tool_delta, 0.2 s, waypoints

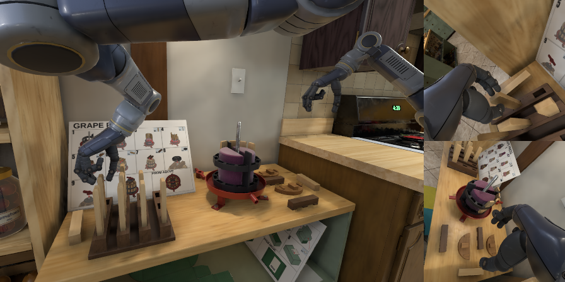R 386 40 719, 0 100 0, -99 0 13, 69, tips 15 4 124, 24 89 126, 6 88 125, -10 40 66, -21 39 59. L -282 226 491, 0 100 0, 93 0 36, 22, tips 15 -28 124, 24 -65 125, 6 -65 125, -10 -41 65, -21 -39 59. Base. Camera 383, 1 23 97, 100 -4 0

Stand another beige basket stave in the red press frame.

R500500500500500499500t500500500i500500500m500500500r500500500l500500500 L500500500500500501493t500496500i500505500m500504500r500500500l500499499 B500499500
